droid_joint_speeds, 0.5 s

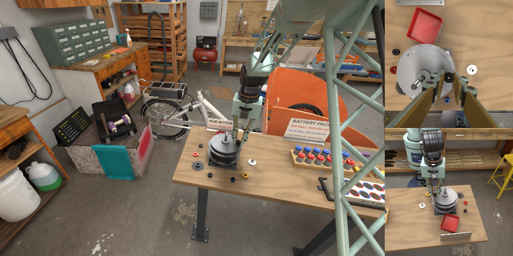R joints -19 38 100 0 42 18, 771 260 147, 0 0 -100, 2 -100 0, 23. Torso joints 148. Base. Camera 61 241 732, 74 29 -60, 36 -93 0

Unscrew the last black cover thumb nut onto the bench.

[0.00, 0.00, 0.00, 0.00, -0.01, -1.54, 1.00, 0.000, 0.000, 0.000, 0.000]
